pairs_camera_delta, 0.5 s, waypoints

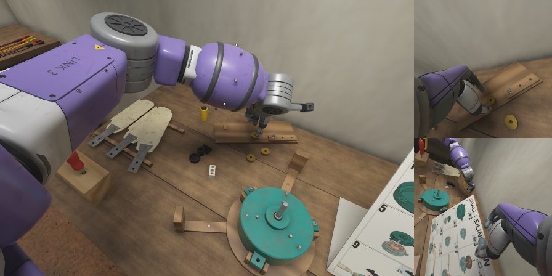R 478 75 161, 0 68 73, -34 -69 64, 16, tips 17 25 106, 17 69 108, 6 44 74, -10 40 66. L 156 -33 625, 1 68 73, 0 73 -68, 20, tips 15 -22 124, 15 -71 125, 6 -43 74, -10 -41 66. Base. Head 32 47. Camera 490, 0 -68 -73

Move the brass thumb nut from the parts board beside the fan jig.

R: position x=+0 y=+0 z=+0 grip=+1 thumb thumb_x=+0 thumb_y=+0 thumb_z=+0 index index_x=+0 index_y=+0 index_z=+0 middle middle_x=+0 middle_y=+0 middle_z=+0 ring ring_x=+0 ring_y=+0 ring_z=+0 | L: position x=+2 y=+21 z=+28 rotation rx=+0.3 ry=-0.6 rz=+0.0 grip=-1 thumb thumb_x=+0 thumb_y=+0 thumb_z=+0 index index_x=+0 index_y=+0 index_z=+0 middle middle_x=+0 middle_y=+0 middle_z=+1 ring ring_x=+0 ring_y=+0 ring_z=+0 | base forward=+0 left=+0 turn_left=+0.0
